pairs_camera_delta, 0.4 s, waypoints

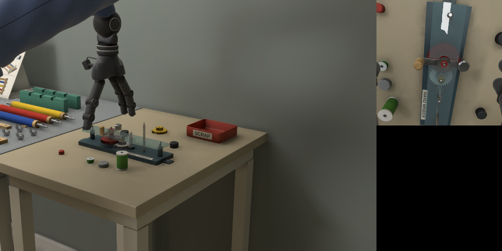R -229 -28 1488, -3 96 29, 52 -24 82, 152, tips 0 -92 176, 15 90 178, -15 90 178. Base. Camera 506, 2 -96 -29

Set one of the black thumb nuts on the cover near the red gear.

position x=+2 y=-13 z=+4 rotation rx=+0.3 ry=-15.5 rz=-4.5 grip=-23 thumb thumb_x=+0 thumb_y=+17 thumb_z=+0 index index_x=+0 index_y=-18 index_z=+0 middle middle_x=+0 middle_y=-16 middle_z=-1 | base forward=+0 left=+0 turn_left=+0.0
